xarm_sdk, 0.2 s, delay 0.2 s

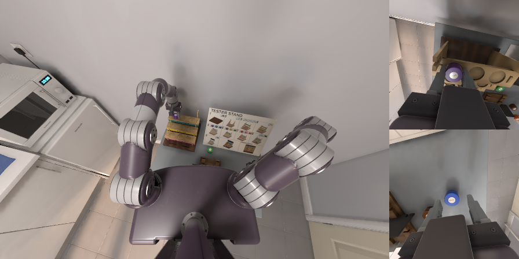R 191 -358 55, 1 0 -100, -23 -97 0, 62. L 564 136 172, 0 0 -100, -22 -97 0, 40. Base. Head 0 60. Camera 10 -2 926, 50 0 -87, 0 -100 0
right.set_servo_cartesian([191.4, -357.6, 54.7, 180.0, -0.5, -13.6])
right.set_gripper_position(560)
left.set_servo_cartesian([564.2, 135.7, 172.1, -180.0, 0.0, -12.9])
left.set_gripper_position(361)
base.move(0.0, 0.0, 0.0)
head.move(0.0, 60.0)

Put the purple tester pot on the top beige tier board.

right.set_servo_cartesian([190.9, -356.0, 52.7, 180.0, -0.5, -13.6])
left.set_servo_cartesian([564.0, 135.8, 169.6, -180.0, 0.1, -12.9])
left.set_gripper_position(308)
base.move(0.0, 0.1, 0.0)
